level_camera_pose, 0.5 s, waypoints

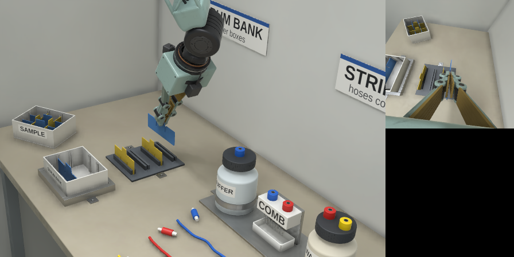R -52 714 1427, -29 86 42, 82 -1 58, 1. Camera 1667, 2 46 89, 100 -4 0
R487679607471586542582499558001

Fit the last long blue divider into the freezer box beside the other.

R448674580471586542582500558000
